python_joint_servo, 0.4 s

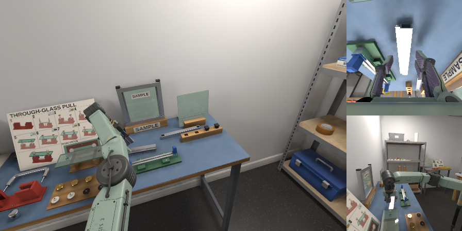R joints 32 103 -93 41 -102 108 -69, 870 -229 57, -12 -39 -91, 96 -29 0, 55. Torso joints 591. Base. Camera 170 -187 616, 78 -35 -52, -45 -89 -8
arm.servo_j([0.555, 1.790, -1.617, 0.709, -1.787, 1.881, -1.200])
arm.gripper.move(0.055)
torso.move(0.591)
base.move(0.000, 0.000, 0.000)

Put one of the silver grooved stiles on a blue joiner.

arm.servo_j([0.596, 1.753, -1.624, 0.773, -1.789, 1.847, -1.164])
